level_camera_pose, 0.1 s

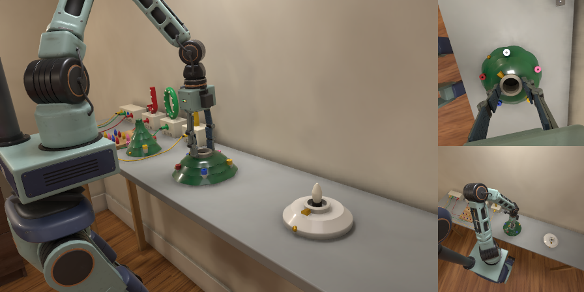R -80 355 1036, 0 100 0, 70 0 72, 55. Base. Camera 438, -3 32 95, 100 8 0
R480589509500600500570500572055 B500500500

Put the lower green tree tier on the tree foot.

R481582508500600500567500574048
